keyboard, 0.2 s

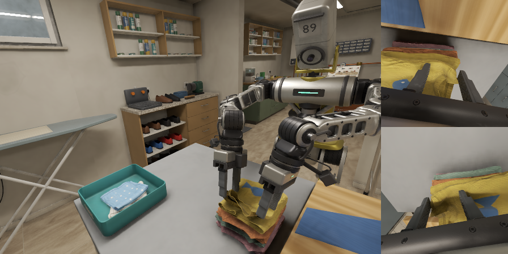R 92 353 441, -11 95 -29, 71 28 65, 56. L 171 352 359, -30 95 -8, -71 -28 -65, 55. Base. Camera 460, -2 31 95, 100 7 0

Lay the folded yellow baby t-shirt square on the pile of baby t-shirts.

R> a4 r3 s4 k1 j1 z9 L> a4 r3 s4 k1 j1 z9
